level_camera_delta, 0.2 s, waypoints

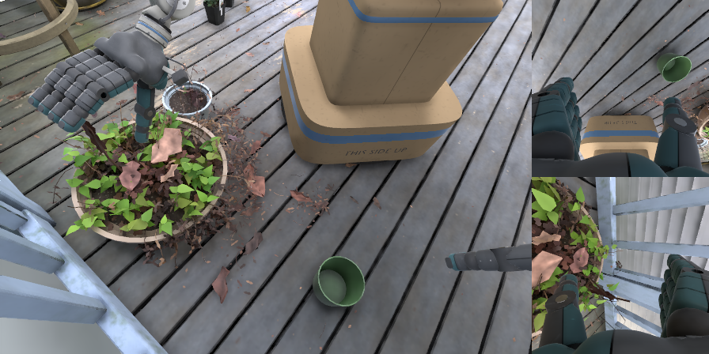R -286 403 359, -48 55 -68, -35 -83 -43, 156, tips 0 -96 181, 43 93 183, 14 93 183, -14 93 183, -43 93 183. L 440 408 112, -2 98 20, -99 0 -12, 156, tips 0 97 180, 43 -93 183, 14 -93 183, -14 -93 183, -43 -93 183. Camera 729, 6 85 52, 100 -6 0

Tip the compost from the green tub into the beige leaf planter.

R498500501501499503500t500499499i500500501m500500501r500500501l500500501 L500500500499500500500
